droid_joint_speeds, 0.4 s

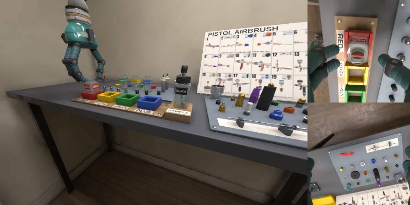R joints 147 71 -74 120 129 -98 -5, 352 -119 260, 0 0 -100, 0 100 0, 126, tips 0 -75 146, 12 74 147, -12 74 147. L joints 134 125 -103 126 -79 88 40, 346 439 84, -1 0 -100, 98 22 -1, 56, tips 0 37 146, 12 -35 147, -12 -36 147. Torso joints 358. Base. Head 34 20. Camera 168 53 120, 77 53 -35, 56 -83 0

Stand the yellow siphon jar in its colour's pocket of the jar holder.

[0.00, 0.00, 0.00, 0.00, 0.00, 0.00, 0.00, 0.00, 0.000, 0.000, 0.000, 0.000, 0.000, 0.000, 0.000, 0.000, 0.000, -0.05, -0.61, 0.16, -0.54, 0.16, 0.01, -0.15, 0.54, 0.000, 0.000, 0.000, 0.000, 0.000, 0.000, 0.000, 0.000, 0.000, 0.000, 0.000, 0.000, 0.000, 0.00, 0.00]
